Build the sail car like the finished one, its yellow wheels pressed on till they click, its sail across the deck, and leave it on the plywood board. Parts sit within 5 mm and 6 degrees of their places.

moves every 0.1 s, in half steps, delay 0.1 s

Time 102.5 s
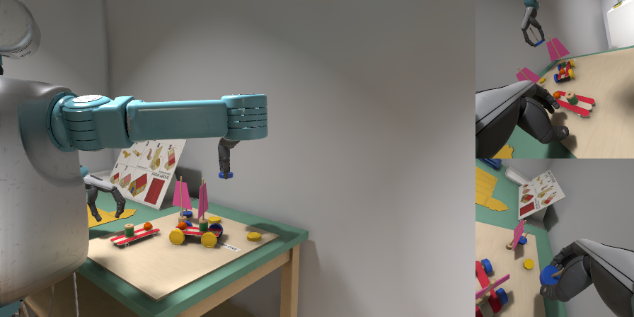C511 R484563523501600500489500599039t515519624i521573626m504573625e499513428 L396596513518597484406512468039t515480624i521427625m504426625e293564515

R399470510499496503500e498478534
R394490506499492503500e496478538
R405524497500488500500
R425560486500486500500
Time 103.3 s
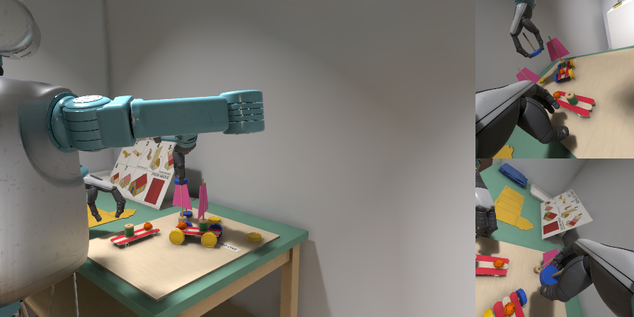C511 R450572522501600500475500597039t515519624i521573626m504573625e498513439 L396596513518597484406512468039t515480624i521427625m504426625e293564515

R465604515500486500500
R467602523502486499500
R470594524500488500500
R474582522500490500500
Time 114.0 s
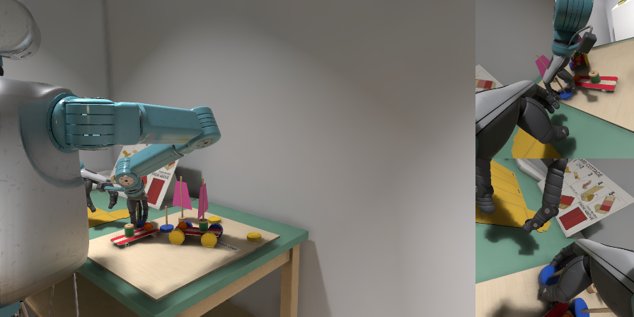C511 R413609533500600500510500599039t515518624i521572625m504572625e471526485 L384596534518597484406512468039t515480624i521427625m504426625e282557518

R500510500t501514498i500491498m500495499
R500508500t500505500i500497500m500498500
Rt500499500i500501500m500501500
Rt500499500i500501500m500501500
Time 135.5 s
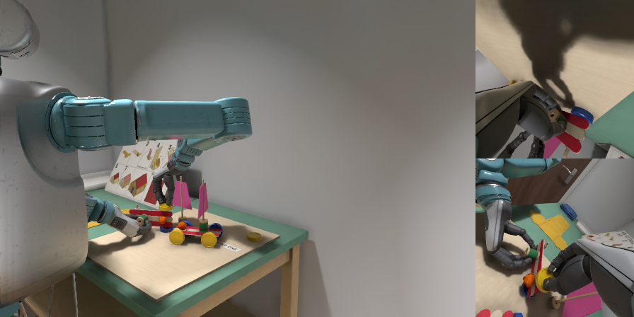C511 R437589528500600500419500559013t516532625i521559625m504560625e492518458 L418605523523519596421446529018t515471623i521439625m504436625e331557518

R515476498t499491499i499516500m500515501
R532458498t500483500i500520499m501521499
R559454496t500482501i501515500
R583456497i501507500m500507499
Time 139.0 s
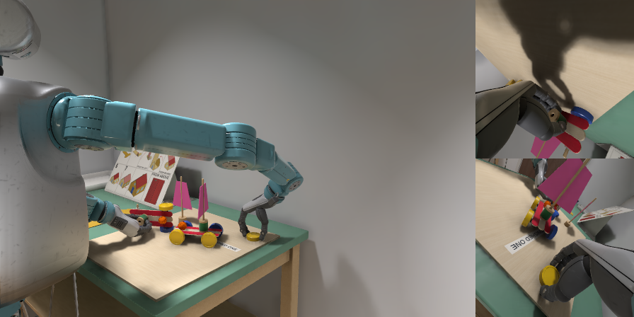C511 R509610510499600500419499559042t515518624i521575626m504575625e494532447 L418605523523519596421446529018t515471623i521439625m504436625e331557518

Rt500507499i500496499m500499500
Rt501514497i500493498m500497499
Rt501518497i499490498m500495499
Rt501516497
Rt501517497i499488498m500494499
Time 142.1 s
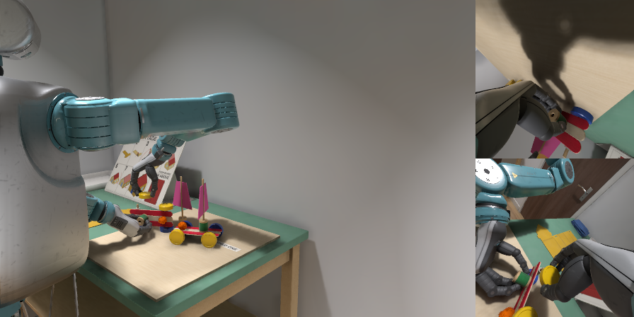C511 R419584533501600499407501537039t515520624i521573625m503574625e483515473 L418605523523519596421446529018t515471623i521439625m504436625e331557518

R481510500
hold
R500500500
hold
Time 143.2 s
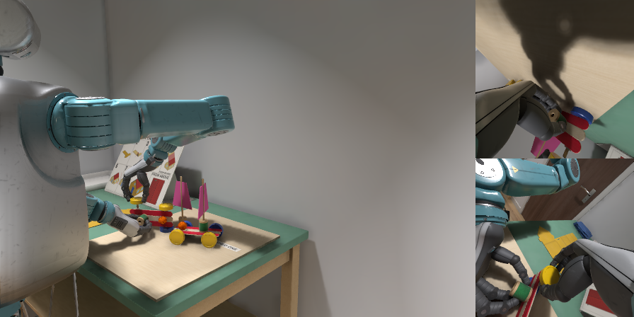C511 R413589532499600499407500536039t515520624i521573625m503574625e481517475 L418605523523519596421446530018t515471623i521439625m504436625e331557518

R500512500
hold
hold
hold
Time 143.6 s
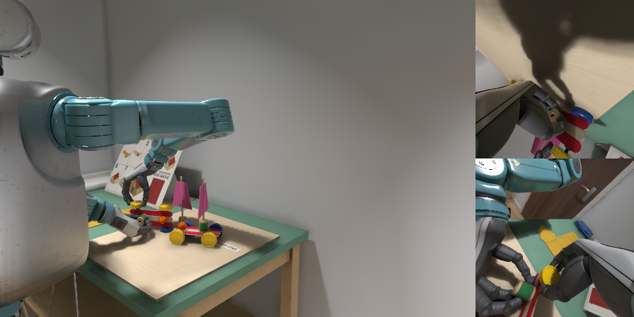C511 R413591532499600499407500536039t515520624i521573625m503574625e481519476 L418605523523519596421446530018t515471623i521439625m504436625e331557518

hold
R500500500t501508499i500494499m501497499
R500502500t500501500i500499500m500499500
Rt500499500i500501500m500501500
R500500500t500499500i500502500m500502500
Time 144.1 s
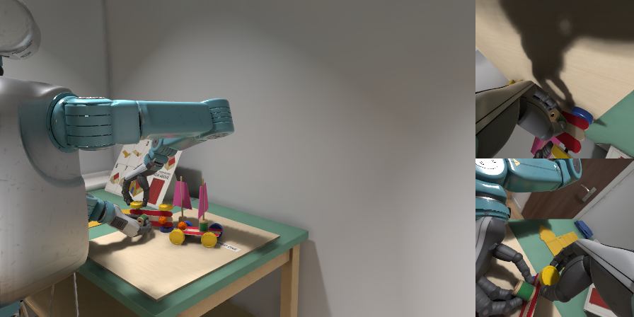C511 R413591532499600499407500536041t515518624i521574625m504574625e481519476 L418605523523519596421446530018t515471623i521439625m504436625e331557518

R500490500t500499500i500502500m500503500
R500480500501498497500t500498500i500503500m500503500
R499478503t500497500
R498480501t500504500i500497500m501497500
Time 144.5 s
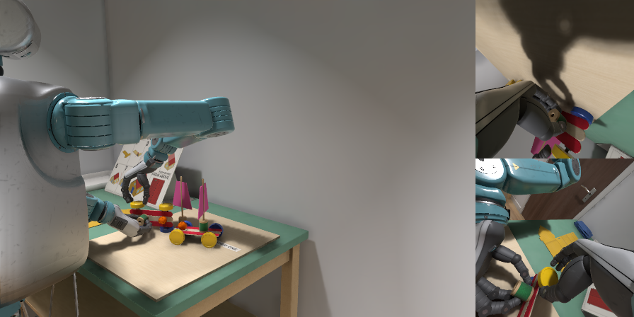C511 R413589532500600500407500536046t515516624i521577625m504578625e481518475 L418605523523519596421446530018t515471623i521439625m504436625e331557518

R500488500t500510500i500490500m501490500
R500494500t500513500i500488500m500488500
R500498500t500512500i500488500m500488500
Rt500501500i500498500m500499500
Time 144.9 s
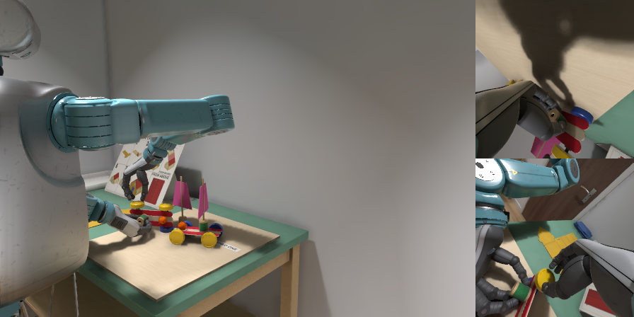C511 R413587532501600499407501536026t515526624i521567626m504567626e481517475 L418605523523519596421446530018t515471623i521439625m504436625e331557518

Rt501506499i500495499m500497499
Rt500503500i500497500m500496500
Rt500504500m500495500
Rt500503499i500498499m500499499
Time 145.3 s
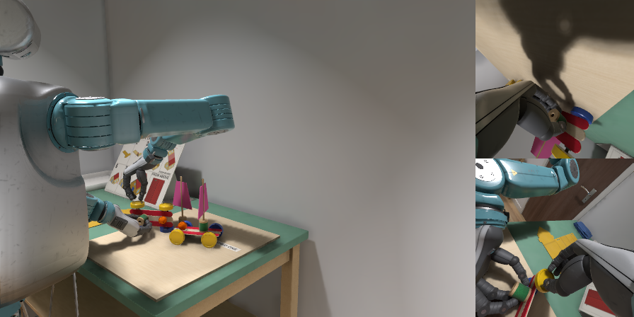C511 R413587532501600499407501536015t515532624i521561625m504562625e481516475 L418605523523519596421446530018t515471623i521439625m504436625e331557518

Rt501510497i500493498m500497499
R500502500t500500501i500500501m500499500
R500508500t500497501i500502501
R500516500
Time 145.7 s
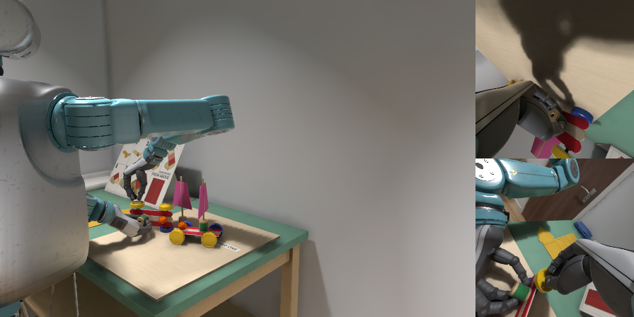C511 R413587532501600499407501536009t515536624i521559625m504560625e481517475 L418605523523519596421446530018t515471623i521439625m504436625e331557518

R500518500
R501518502
R500520500e496504505
R502526499e496506505
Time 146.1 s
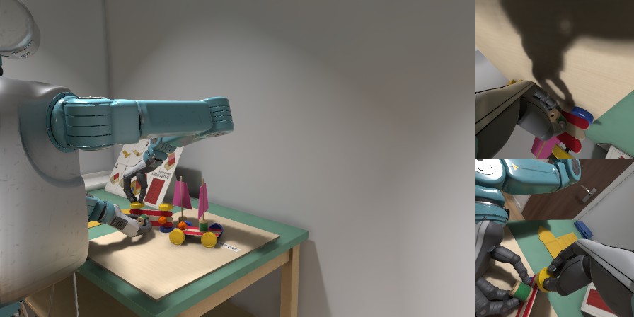C511 R413589533500600500407500536013t516532624i521559625m504560625e481518476 L418605523523519596421446529018t515471623i521439625m504436625e331557518

R502532499t499501500i500502501m500501501
R504536500t499502500m500502501
Ri500503501 Li500507497
hold
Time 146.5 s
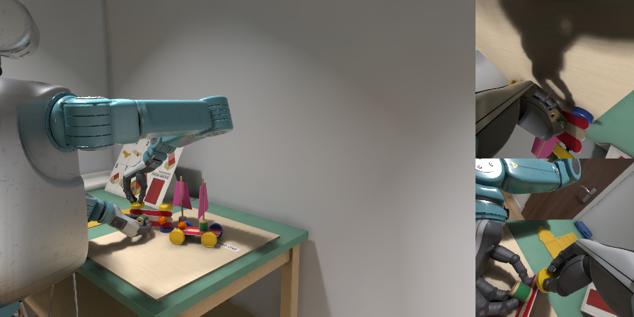C511 R413589533500600500407500536012t516531624i521558625m504559624e480518476 L418605523523519596421446529018t515471623i521439625m504436625e331557518

Rt498503500i500504501m500503501
Rm499503502
Rt498504500i500505501m499504502
R503528498 Lt502479493i499510496m501509496
R503510498i499505502m500504502 Lt502477492i499511496m501510496
R504494500500502500500t497497500i499511501m500510502 Lt502476492i499512496m501511496
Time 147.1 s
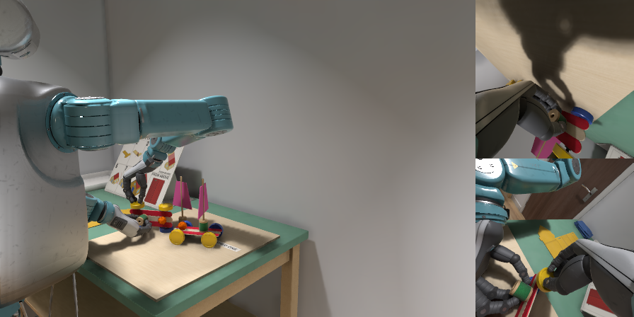C511 R413589533501600500407501536012t516533625i521560625m504560625e480517476 L418605523523519596421446529017t515471624i521440624m504437624e331557518

R506476501501506502500t497494500i499511501m500511502
R509466504501516502500t500494500i500508500m500507500 L500496500
R516468506500526500500i501499500m500499499e511466484 L500488500
R521474510500536500500t502498500i501496500m500496499e507460486 L501480502
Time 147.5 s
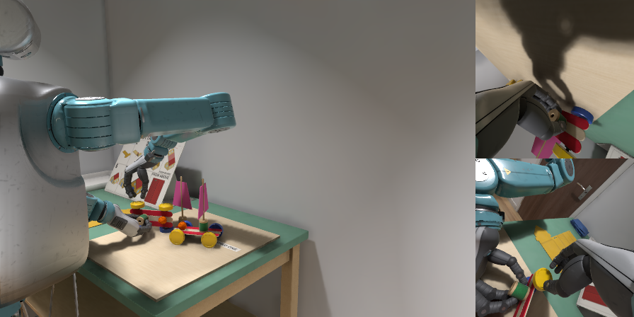C511 R415584533500600500410501543027t514528625i520571626m504570626e482515474 L418605523523519595421446530017t515470624i521440625m504437625e331557518

R522476512500540500500t501499500i500496499e504458488 L501478502
R524476511499540498500 L500484500
R525476510499540498500
R525478510500540500500
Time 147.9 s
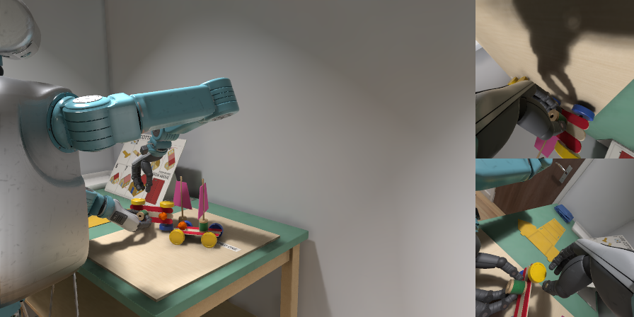C511 R420579535501600499425502566024t515527624i521566625m504566626e483507472 L418601523523519595421446530017t515470624i521441625m504436625e331555519

R524478511500540500500
R524476511499540498500
R524476511499542498500
R524476511500542500500
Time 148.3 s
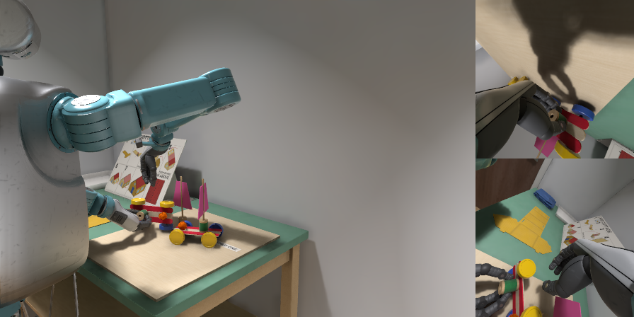C511 R425574538502600499447502585024t515527624i521566625m504566626e484501469 L418601523523519596421446530017t515470624i521441625m504436625e331555519

R525478510500540500500e498482494
R525478510499540498500
R524476511499542498500
R524476511499542498500
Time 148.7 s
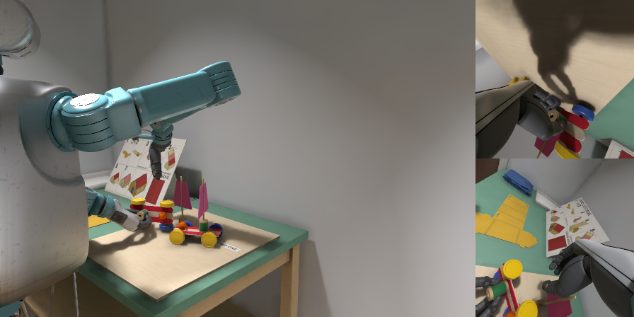C511 R430569540502600498474502597024t515527624i521566625m504566626e484497467 L418601523523519596421446530017t515470624i521441625m504436625e331555519

R524476511500540500500
R524478511500540500500
R524478511499540498500e488482508
R524482511499540498500e485478510
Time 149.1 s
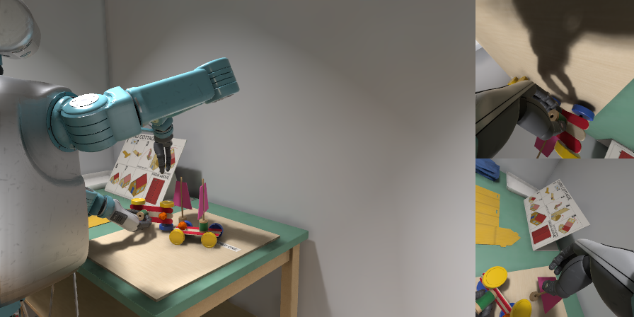C511 R435564542501600497503503600024t515527624i521566625m504566626e483495468 L418601523523519595421446530017t515470624i521441625m504436625e331555519

R524486511499540498500
R524496511499540498500
R524504511501540497500
R526514512501540497500
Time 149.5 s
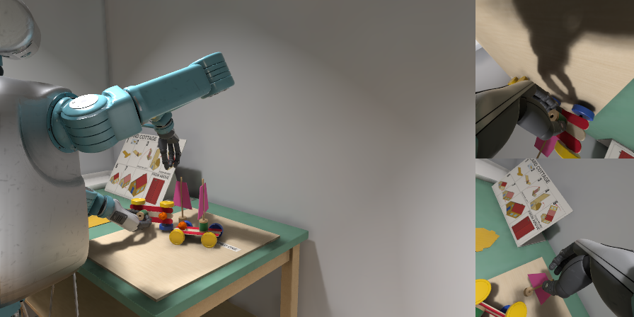C511 R440562545501600496532503595024t515527624i521566625m504566626e480492470 L418601523523519596421446530017t515470624i521441625m504436625e331555519

R525520510499540498500
R524520511500538500500
R521518510500534500500
R517516508499528498500e485500517
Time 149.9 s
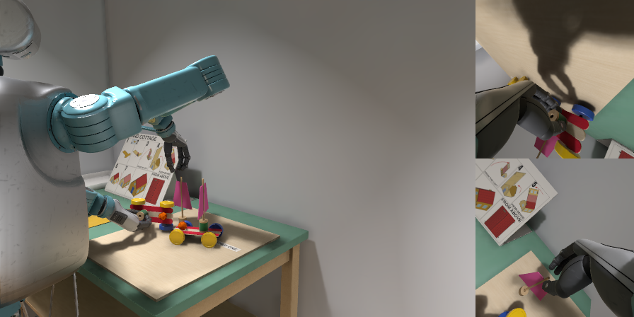C511 R445566547500600496557503582024t515527624i521566625m504566626e477494475 L418601523523519596421446530017t515470624i521441625m504436625e331555519

R512512504499520498500
R507506503
R503502501500504500500
hold
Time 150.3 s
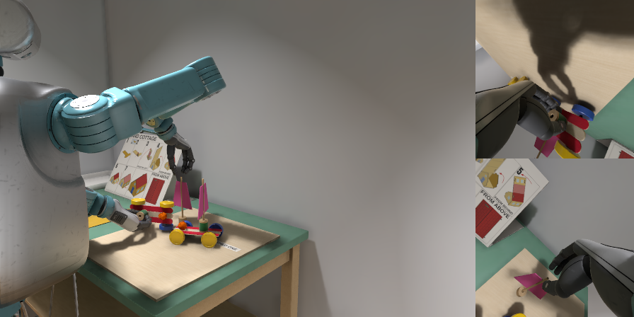C511 R447568548500600496567503575024t515527624i521566625m504566626e474494477 L418601523523519595421446530017t515470624i521441625m504436625e331555519

R500500500
hold
hold
Lt503476492m500513495
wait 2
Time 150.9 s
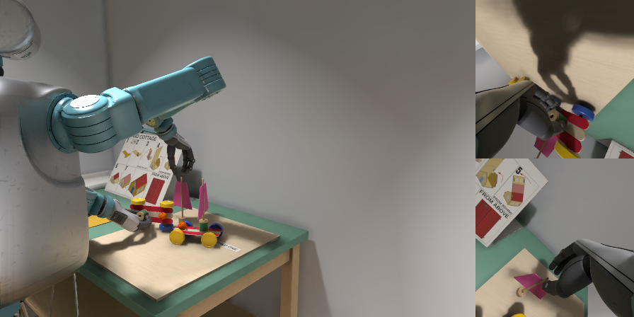C511 R447568548500600496567503574024t515527624i521566625m504566626e474494478 L418601523523519595421446530016t515470624i521440625m504436625e331555519

hold
hold
L500492500494498499500
L499482498489496498500
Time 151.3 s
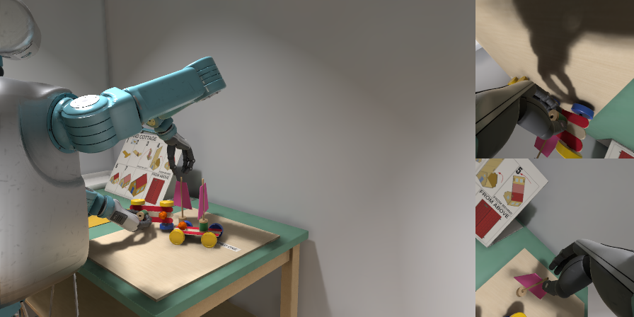C511 R447568548500600496567503574024t515527624i521566625m504566626e474494478 L418601523523519595421446530016t516470624i521440625m504437625e331555519

L501478497482494497500
L501478497475490497500
L501476497468488494500
L501474497465486494500t501477491i499511496m501513494
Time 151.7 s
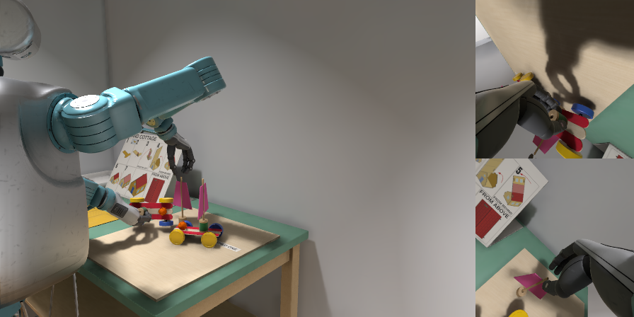C511 R447568548500600496567503574024t515527624i521566625m504566626e474494478 L418598523519530593419452532016t516470624i521440625m504437625e330554520

L501474497463486495500
L501474497463486495500e493488507
L501476497464486492500e491488508
L500478496464486492500e492494505
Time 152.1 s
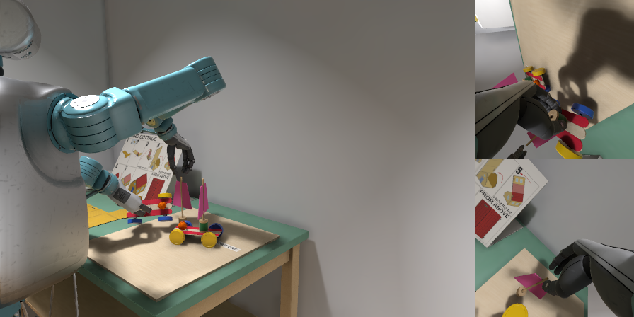C511 R447568548500600496567503574024t515527624i521566625m504566626e474494478 L418593522512553584414464535016t516470624i521440625m504437625e328552522

L498482494463486495500
L499486491463486495500
L497490488465486494500
L496494486465486494500t500477492
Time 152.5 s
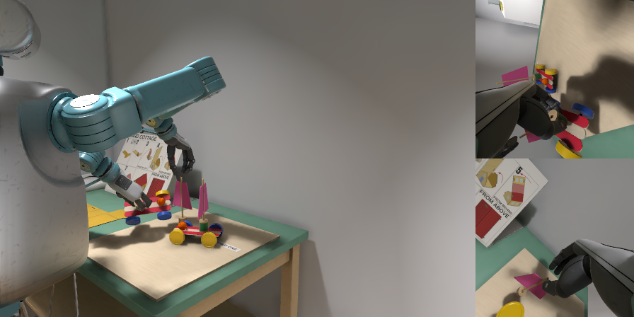C511 R447568548500600496567503574024t515527624i521566625m504566626e474494478 L417590520507573568409477534016t516470624i521440625m504437625e326552522

L496496486463488495500
L497498488462486493500
L495502489464486492500
L496506490465486494500
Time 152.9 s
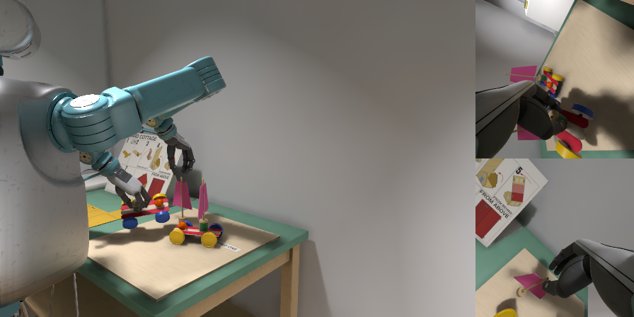C511 R447568548500600496567503574024t515527624i521566625m504566626e474494478 L417590516505588547405490529016t515470624i521441625m504437625e324554522

L498512494463486495500
L498516497463486495500
L497518499463488495500
L497518499465488494500
